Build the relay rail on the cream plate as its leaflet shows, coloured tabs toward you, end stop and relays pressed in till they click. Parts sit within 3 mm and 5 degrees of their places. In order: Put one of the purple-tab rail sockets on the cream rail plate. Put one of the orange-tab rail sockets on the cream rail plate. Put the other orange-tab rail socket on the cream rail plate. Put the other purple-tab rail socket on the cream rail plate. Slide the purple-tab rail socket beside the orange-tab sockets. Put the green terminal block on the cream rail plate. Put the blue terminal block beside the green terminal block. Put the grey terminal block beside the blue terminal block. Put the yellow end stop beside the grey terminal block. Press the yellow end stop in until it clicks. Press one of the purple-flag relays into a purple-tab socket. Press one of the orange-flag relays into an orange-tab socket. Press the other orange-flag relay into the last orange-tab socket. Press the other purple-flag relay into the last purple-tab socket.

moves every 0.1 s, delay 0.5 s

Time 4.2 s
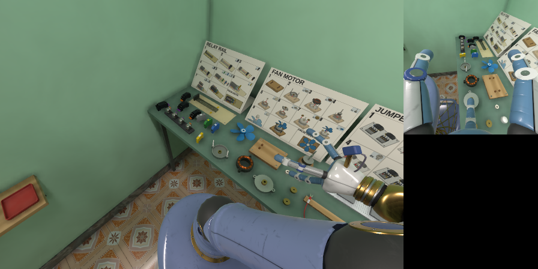C550 R567603315445533577581542540142t500418647i571541647m429541647e534541247 E462550

hold
E509500
E532502
E565503
E599505
E625506
E640507
E641507
E627507
E601505
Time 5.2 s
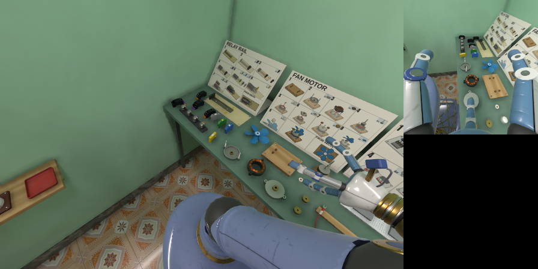C550 R579603304457533584587542527142t500418647i571541647m429541647e536541241 E471550

E565504
hold
hold
hold
hold
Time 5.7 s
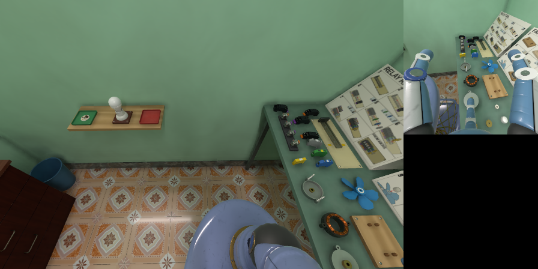C552 R607602236522533592584542465142t500418647i571541647m429541647e535540215 E511552

hold
hold
hold
B500501497
B501503491
B503505484
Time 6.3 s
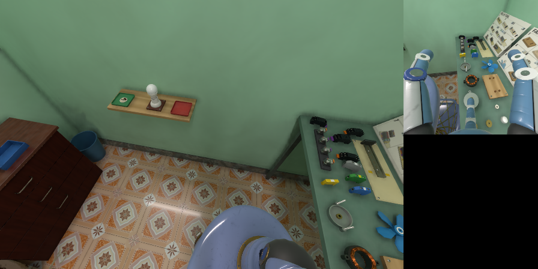C553 R607602218537533587577542452142t500418647i571541647m429541647e532540210 E520553

B505508477
B506510469
B506512462
B507514455
B509517449
B511519443
B512520437
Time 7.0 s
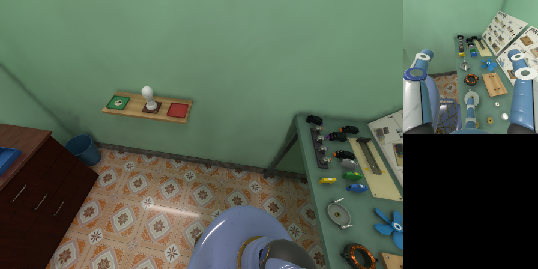C553 R606602218536533587577542452142t500418647i571541647m429541647e531540210 E520553

B513522432
B513523427
B514524423
B515525421
B516527418
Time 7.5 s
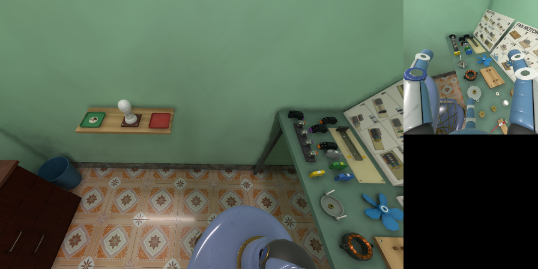C553 R607602218536533587577542452142t500418647i571541647m429541647e532540210 E520553

B516527416
B516527414
B517527413
B517528413
B516528413
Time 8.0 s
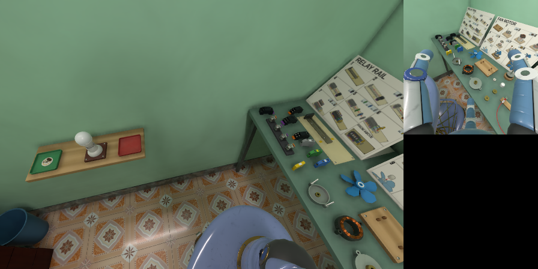C553 R607602218536533587577542452142t500418647i571541647m429541647e531540210 E520553

B516527415
B516526417
B515526420
B514525423
B514523426
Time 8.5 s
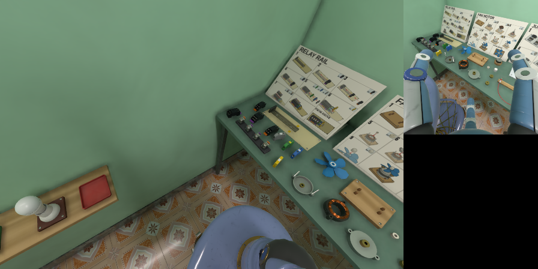C553 R607602218536533587577542452142t500418647i571541647m429541647e532540210 E520553

B513522431
B512521436
B511519441
B510517447
B508515454
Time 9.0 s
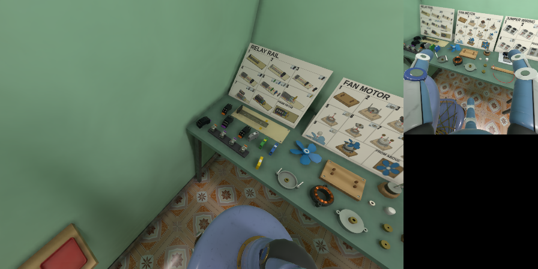C553 R607602218537533587577542452142t500418647i571541647m429541647e532540210 E520553

B507513461
B506510467
B504508474
B503506482
B502504490
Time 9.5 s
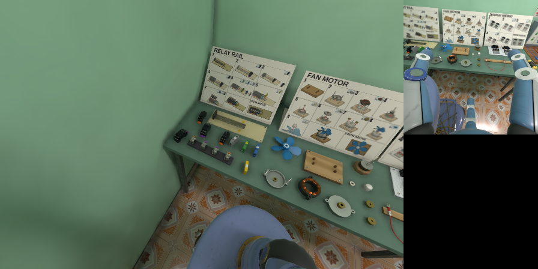C553 R607602218537533587577542452142t500418647i571541647m429541647e531540210 E520553

hold
hold
hold
hold
Rt500503500i498499500m502499500
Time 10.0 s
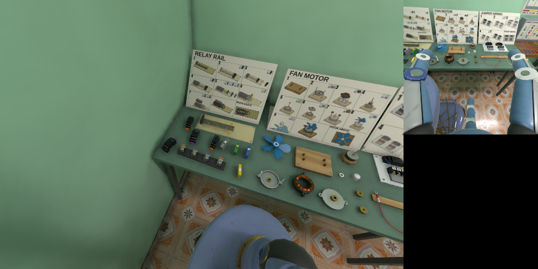C553 R607602218537533587577542452142t500418647i571541647m429541647e532540210 E520553

Rt500504501i495497501m505497501
Rt500525507i495497501m505497501
Rt500528507i494497501m506497501
Rt500529504i494497500m506497500
Rt500533499i494497500m506497500
Rt500535494i494497500m506497500
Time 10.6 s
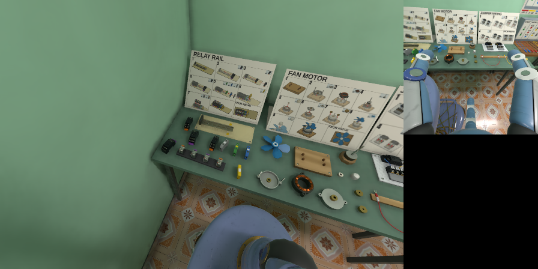C553 R607602218537533587577542452142t500420647i569540647m431540647e532540210 E520553

Rt500534490i494496500m506496500
Rt500532484i494496499m506496499
Rt500529480i494496499m506496499
Rt500525477i495497499m505497499
Rt500521477
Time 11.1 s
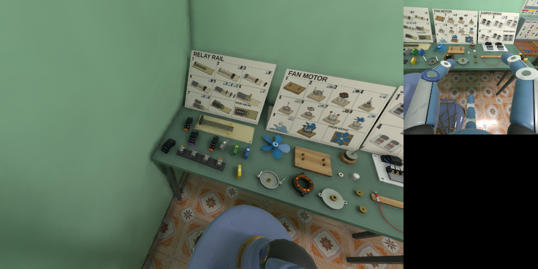C553 R607602218537533587577542452100t500465653i560535648m440535648e532540210 E520553

Rt500516482
R501499502t500511486
R502498505500499500500t500505487
R503496510500497499500t500502493
R504494516500495499500t500500496
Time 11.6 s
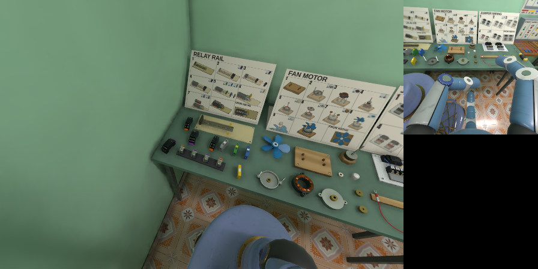C553 R607602218537533587577542452072t500514625i551529647m449529647e532540210 E520553

R506492522499493499500t500499496
R506491528499492498500e505496508
R506490534500491498500t500499497e505495509
R505490540500489499500t500500498e507494511
R503491546500487499500t500500499
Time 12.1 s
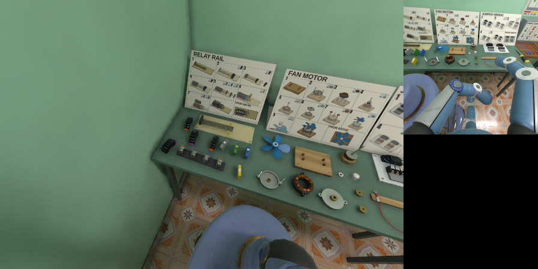C553 R607601221534533588578542454080t500528604i550529647m450529647e532539211 E520553

R500492552500486499500
R496493557500484500500t500500501
R492495561500483502500
R486498564501481503500t500501502e513494521
R478502567501480504500e515494525
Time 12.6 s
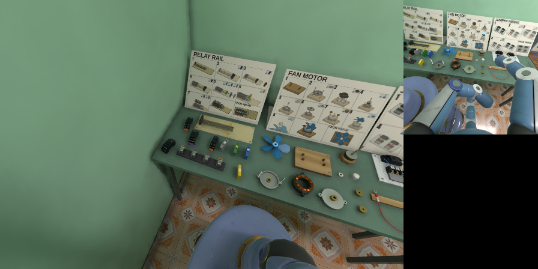C553 R610596239519534592586539467079t500527599i550529647m450529647e536536216 E520553

R471506568500479505500t500501502e515494527
R463510567499478506500e515495528
R458518565495475503500t500500501e516496529
R457532565487468490500
R456542564483460474500
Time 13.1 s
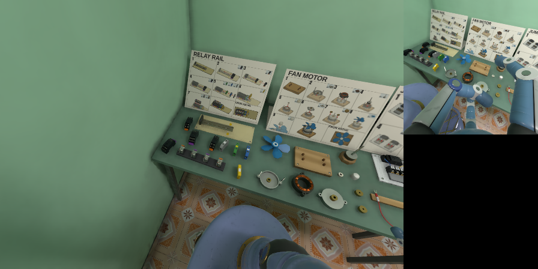C553 R605594270489535593591541495080t500528600i550529647m450529647e542533226 E520553

R452543564485454463500
R446538566492451458500
R436529569502449457500
R419519571512447458500
R398505572522449465500
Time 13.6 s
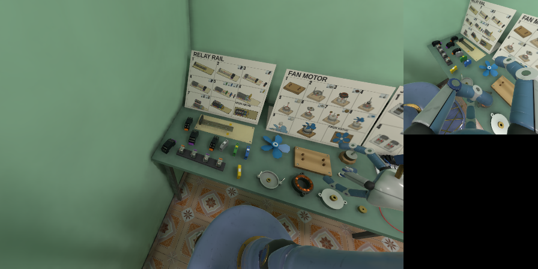C553 R585605304449548571585541533080t500529602i550529647m450529647e550531241 E520553

R385485573529467485500
R396468569529492508500
R420457560524510522500e497502508
R439454552519518527500
R451455545514520527500
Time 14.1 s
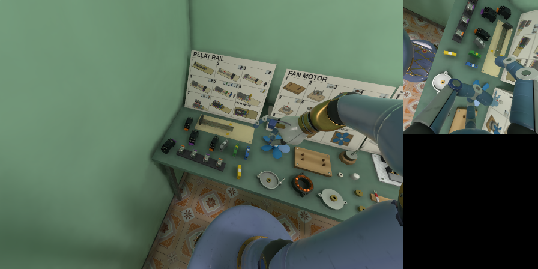C553 R551623338460588525534489593080t500528602i550529647m450529647e549531255 E520553

R458459538510521527500
R466464531505522526500e501501507
R473471524500523525500e503501507
R479479518495523524500e502502507
R480487510491521522500e501502506
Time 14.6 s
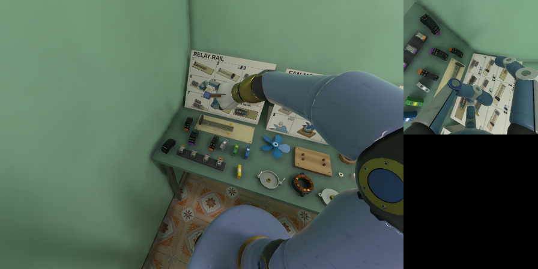C553 R506605372448564557539459582080t500528602i550529647m450529647e545532262 E520553

R483495504486519521500e501502506
R494509502480521519500e503502510
R514527504473526515500e506505517
R524543502468526510500
R511548496467519507500
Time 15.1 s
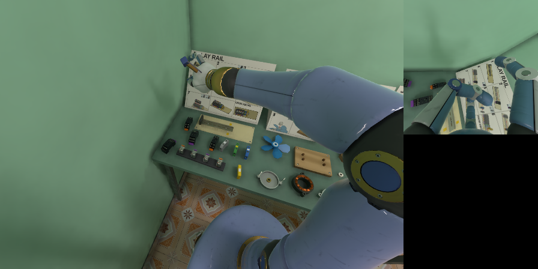C553 R490590386452541578580484558080t500528602i550529647m450529647e545533267 E520553

R494543491470510504500e518519542
R486533488473506503500e521523544
R489523488476505503500e520524539
R492516487478504504500e519525534
R496511488480504504500e518525530
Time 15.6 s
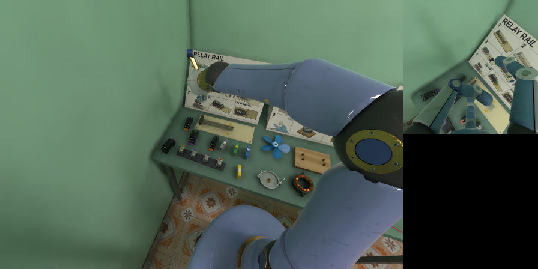C553 R493605387472567569595528512080t500528602i550529647m450529647e549536278 E520553

R500507489482504503500e517524526
R501504490484503503500e515523523
R503502492486503503500e514521519
R505500493488502503500e512519516
R505499494490502502500e510517513
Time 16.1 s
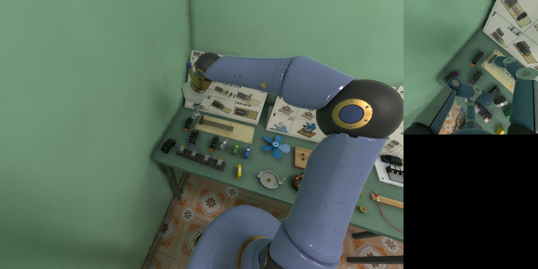C553 R488618381471587540593535491080t500528602i550529647m450529647e557546294 E520553

R505499495491502502500e508514510
R505499496493501502500e506511508
R504499497495501501500e504508505
hold
hold
